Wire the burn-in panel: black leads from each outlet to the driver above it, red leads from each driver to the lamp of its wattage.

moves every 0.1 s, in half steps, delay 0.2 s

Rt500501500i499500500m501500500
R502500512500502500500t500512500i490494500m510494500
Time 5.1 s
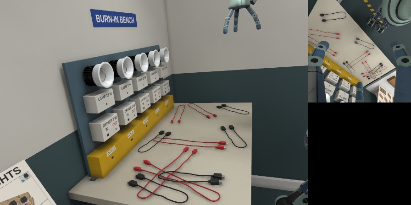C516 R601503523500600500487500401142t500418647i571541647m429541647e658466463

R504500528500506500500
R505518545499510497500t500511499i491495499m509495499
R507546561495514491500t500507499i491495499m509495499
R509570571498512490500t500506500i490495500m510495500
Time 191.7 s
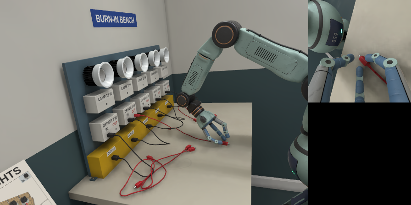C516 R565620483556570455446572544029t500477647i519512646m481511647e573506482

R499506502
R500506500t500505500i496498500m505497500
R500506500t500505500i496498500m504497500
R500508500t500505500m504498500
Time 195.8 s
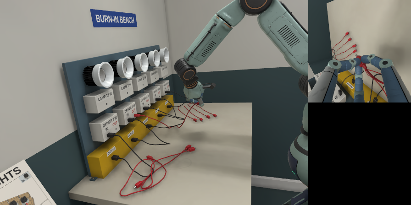C516 R546583520526575561440562450005t500494643i512505645m489504645e591480460

R472472556520436469500t500508496m532490475
R471472557520436467500
R471472557523438466500
R471472559524440464500
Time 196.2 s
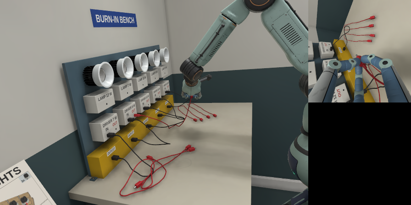C516 R539576532505562578483577439005t500494643i512505645m489504645e595478460

R469472558525442463500
R468472560526444459500
R467474562527446457500t500507496
R465474563529448458500
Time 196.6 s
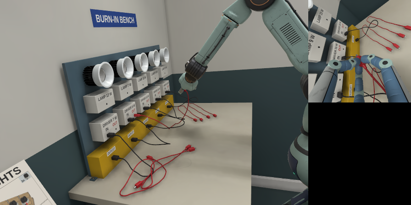C516 R532570545483551584530584455005t500494643i512505645m489504645e597477463

R462472564531448457500
R462474564532450455500t500506497i468491476m533490474
R460476563531454457500
R460480559529460462500
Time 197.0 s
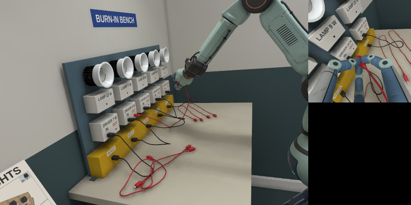C516 R523563559465542584568573492005t500494643i512505645m489504645e597479468

R462484553527468468500i469491477m532491475
R463488547523476477500t500505497
R465494537516484487500m533491475
R473498523509492495500t500505498i468491476m533491474
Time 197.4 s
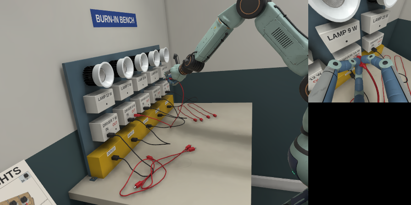C516 R514559571452537579583548528005t500494643i512505645m489504645e595483475

R481502514504496500500
R491502505t500505498m533491475
hold
hold
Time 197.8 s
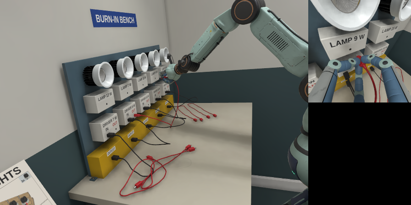C516 R508558577448534578583540538005t500493643i512505645m489504645e592486479

Rt500504498
R497500501
R490500502500498500500
R484498502500496500500m533492474
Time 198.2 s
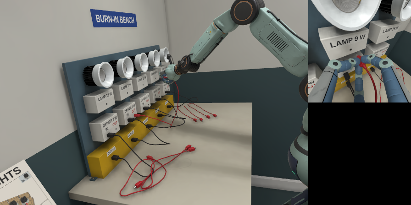C516 R508558577448534578583541538005t500493643i512505645m489504645e592487479

R481498503498496499500
R483500504t500503499i468492476
R485500505500498500500
R488500503
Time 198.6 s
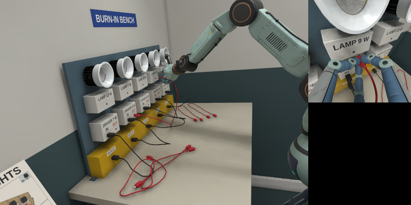C516 R504558578446534577582541540005t500493643i512505645m489504645e591488480

R488500503
R490500504m534492474
R490500504
R489500506
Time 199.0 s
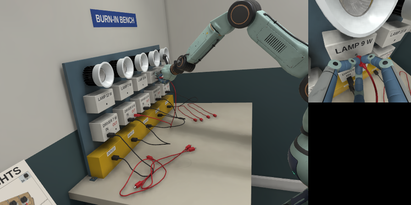C516 R502558579445534576582541540005t500493644i512505644m489504645e590489481

R486502507
R483502508
R483502510
R482502512
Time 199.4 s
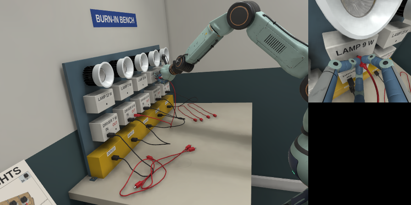C516 R500558579446534577582541540005t500494643i512506644m489505645e589490481

hold
Rt500514491i474486482m527485480
hold
hold
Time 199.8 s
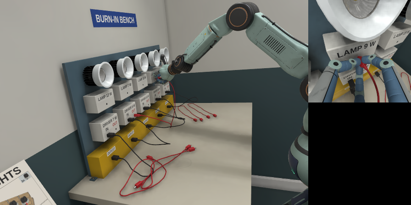C516 R499558580446534576582541540005t500495642i512506644m489505645e588491482

R498502504t500512491i474486481m527486479
R504502500t500509494i480489487m522489486
R504500500t500503498i492497496m508497496
R503500499t500499500i501502500m499502500
R506498496t500497500i502503500m497503500
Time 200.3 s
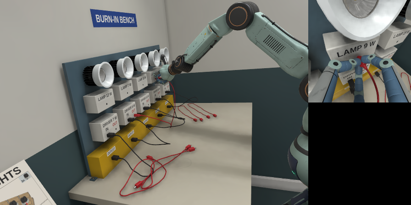C516 R499558580445534576582541540004t500495642i513505644m489504645e588491482

R510498491t500494500i504504500m496504500
R517494485t500488503i506505501m494505501
R521492481t500488504i506505502m495505501
R529490473t500491503i503502502m497503501
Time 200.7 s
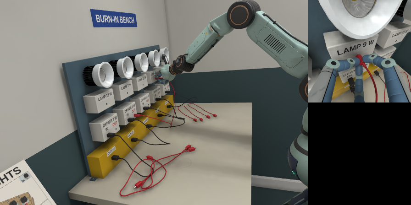C516 R501557578445534576582541540014t500490642i516508645m485507645e589490481

R535488463t500495502i500500501
R534488445495498496500t500497501m499501500
R529492427490494493500i499500500
R511502407482490490500
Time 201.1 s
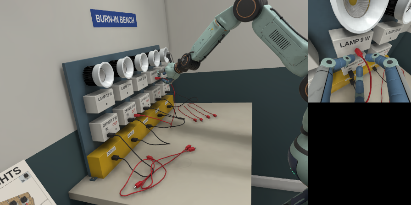C516 R508555571445535576582541541028t500479646i520511647m481511647e594484476

R496512387476484490500t500499500
R485518381474480489500
R483522382474480489500
R476524381473476491500
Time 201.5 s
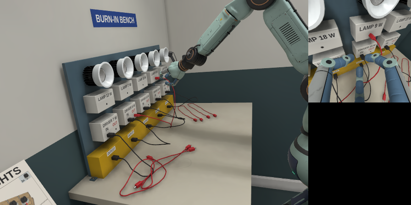C516 R509556549441548565581541543029t500478647i519511647m480511646e601476466

R475526381473474491500
R475528381472472490500
R471524384473472491500
R469526385473472491500
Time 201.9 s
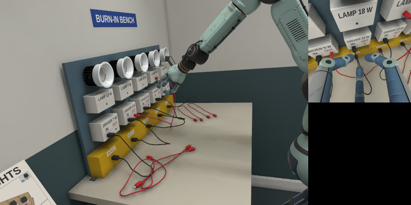C516 R504562523436562544576544548029t500477647i519511647m480511646e605473460

R469528383472472490500
R467530382472472490500
R467530384473470493500
R467532384470470494500
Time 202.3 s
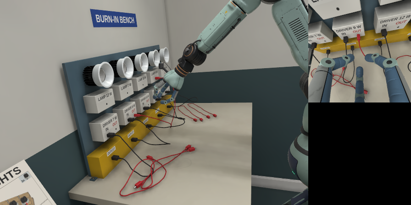C516 R498569497434573518569549553029t500477647i519511647m480511646e605473457

R467534384470470494500
R467534384472470495500
R466538386471472496500
R465540387469472496500
